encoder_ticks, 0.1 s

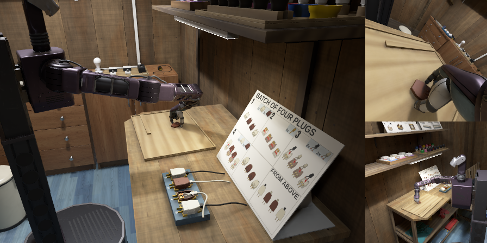R joints 78 36 -95 55 128 -75 -97, 540 -179 21, 0 0 -100, -25 97 0, 29, tips 13 11 105, 12 68 105, 5 37 62, -8 33 56, -18 33 50. Torso joints 621. Base. Camera -86 -1191 587, 49 76 -42, 83 -55 -2
2932,2462,962,2669,3501,1198,949,29,13,11,105,12,68,105,5,37,62,-8,33,56,-18,33,50,621,0,0,2048

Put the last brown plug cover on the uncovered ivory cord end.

2932,2462,962,2669,3501,1198,949,21,13,16,105,12,63,105,5,37,62,-8,33,56,-18,33,50,622,0,0,2048
